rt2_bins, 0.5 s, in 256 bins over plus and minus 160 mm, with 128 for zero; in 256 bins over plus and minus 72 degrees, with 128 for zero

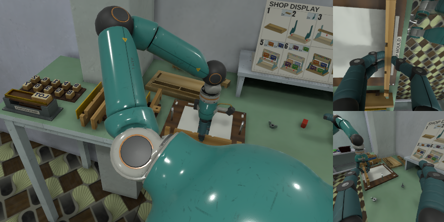R 456 -165 247, 35 93 -7, 94 -35 -1, 126, tips 0 -75 146, 12 74 147, -12 74 147. L 364 183 64, -5 -1 -100, -99 -15 5, 8, tips 0 12 145, 12 -13 146, -12 -13 146. Base. Camera -292 57 691, 72 29 -63, 40 -91 5

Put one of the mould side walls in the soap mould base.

0 128 128 128 128 128 128 0 128 128 128 128 128 128 128 128 128 122 127 125 130 116 128 255 128 128 128 128 128 128 128 128 128 128 128 128
